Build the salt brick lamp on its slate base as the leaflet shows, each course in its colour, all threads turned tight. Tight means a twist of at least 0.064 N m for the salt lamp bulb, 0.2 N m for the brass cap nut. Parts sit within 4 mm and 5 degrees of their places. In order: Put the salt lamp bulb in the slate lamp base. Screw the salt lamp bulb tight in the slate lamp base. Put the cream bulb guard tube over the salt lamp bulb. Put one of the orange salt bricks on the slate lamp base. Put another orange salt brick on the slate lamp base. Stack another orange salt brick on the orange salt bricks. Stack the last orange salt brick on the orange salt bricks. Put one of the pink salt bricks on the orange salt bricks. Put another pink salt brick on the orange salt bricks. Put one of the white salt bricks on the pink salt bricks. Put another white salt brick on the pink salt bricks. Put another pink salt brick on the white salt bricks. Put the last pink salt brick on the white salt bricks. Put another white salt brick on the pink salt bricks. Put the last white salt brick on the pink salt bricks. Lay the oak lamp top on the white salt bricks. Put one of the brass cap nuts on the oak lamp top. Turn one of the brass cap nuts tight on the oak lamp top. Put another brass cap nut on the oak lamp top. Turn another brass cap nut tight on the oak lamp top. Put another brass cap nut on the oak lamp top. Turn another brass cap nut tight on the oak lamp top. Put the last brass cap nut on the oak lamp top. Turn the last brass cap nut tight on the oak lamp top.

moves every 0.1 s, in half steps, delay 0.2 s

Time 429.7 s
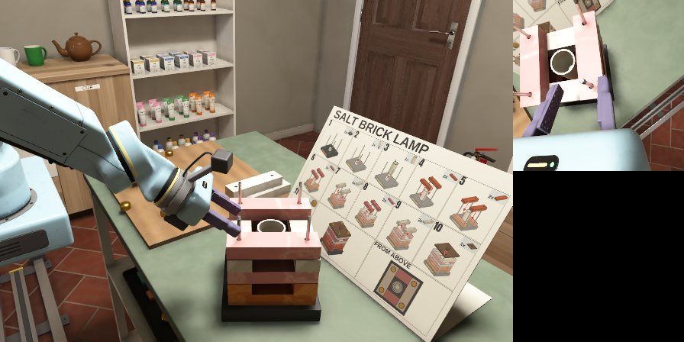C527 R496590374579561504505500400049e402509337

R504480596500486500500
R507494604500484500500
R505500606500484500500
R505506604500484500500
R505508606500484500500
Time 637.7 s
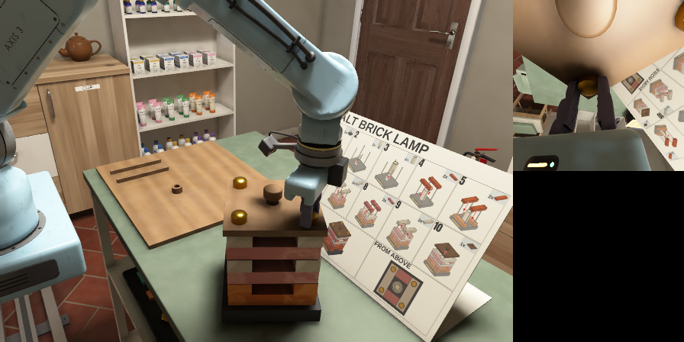C527 R525590381501600500544500590024e455495377

R499498494500530500500
R497498496500520502500
R497498496
hold
hold
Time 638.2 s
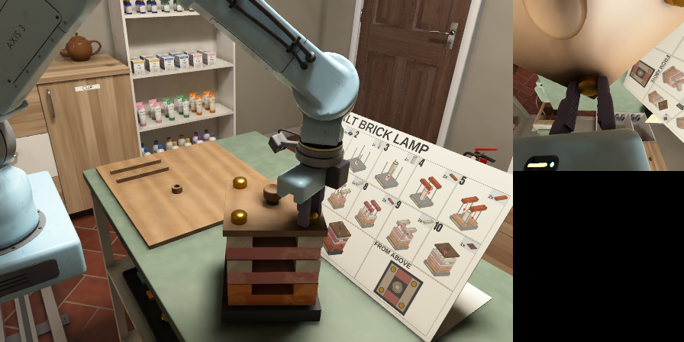C527 R526590381501600501563499577024e455495379

R500498500498500500511
R502498502
R503498504
hold
hold
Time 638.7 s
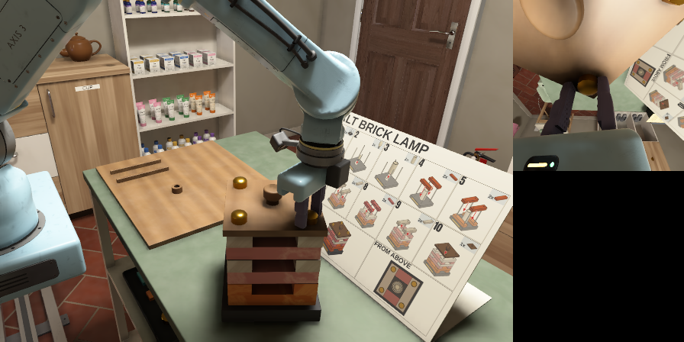C527 R526589381500600500564500577035e456495379

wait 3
R498486500500500500520
R494468501
R484452502
R474442502
R458444502
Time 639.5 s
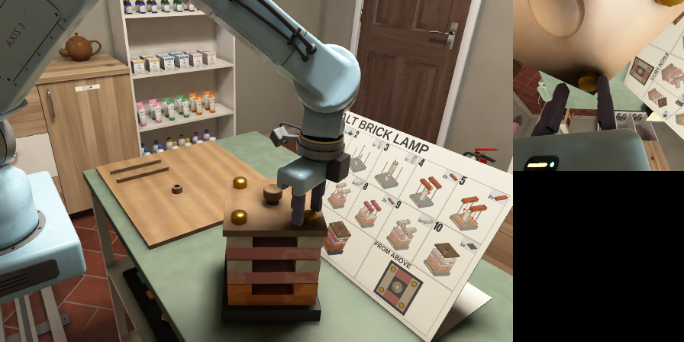C527 R525586382500600500564500577046e454493380

R441452500
R434464501
R432474502
R444482502
R460488502
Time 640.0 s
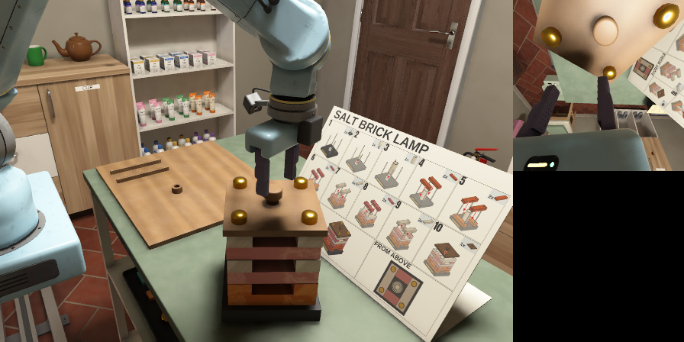C527 R513573382500600500564500577055e440482382

R480494501
hold
hold
hold
hold
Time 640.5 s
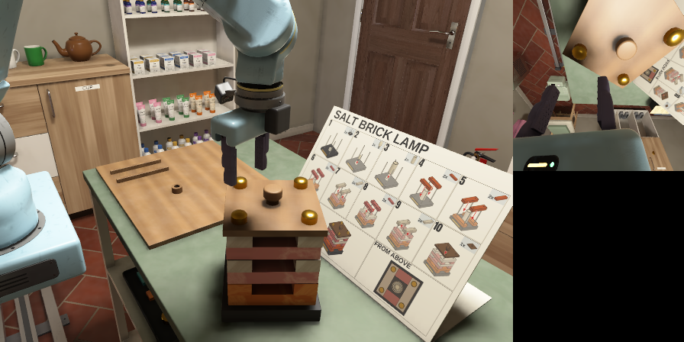C527 R503570382500600500564500577055e432477383

hold
hold
hold
hold
hold
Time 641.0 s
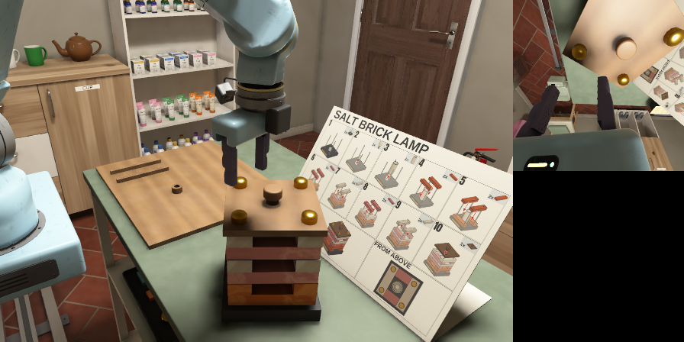C527 R504570382500600500564500577055e432477383

hold
hold
hold
hold
hold
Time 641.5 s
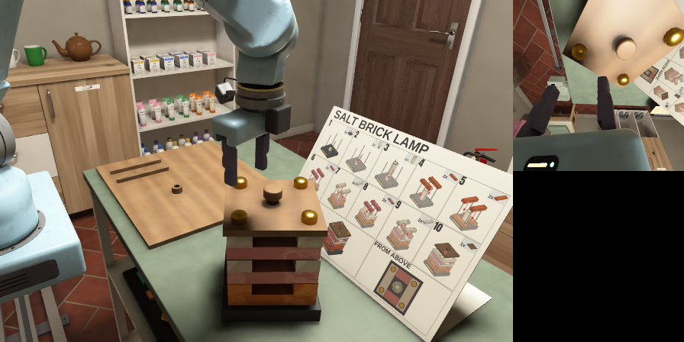C527 R504570382500600500564500577055e432477383

done
